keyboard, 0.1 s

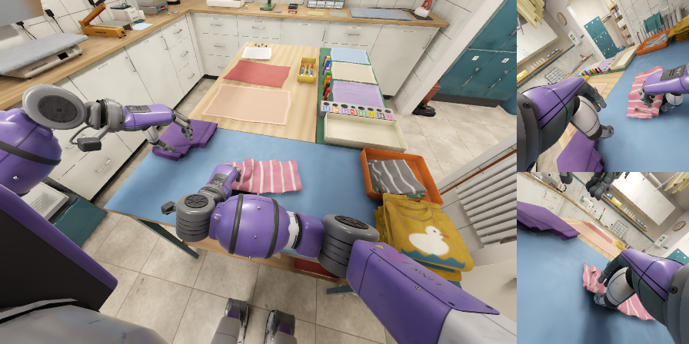R -96 457 293, 8 94 35, 21 -35 91, 22, tips 15 28 124, 21 65 125, 4 65 125, -13 66 122. L -215 328 347, 20 97 17, -74 26 -62, 40, tips 15 -19 124, 21 -74 125, 4 -74 125, -13 -75 122. Base. Camera 500, 0 80 60, 100 0 0

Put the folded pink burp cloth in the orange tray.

R> d1 r7 w1 k1 e1 x1
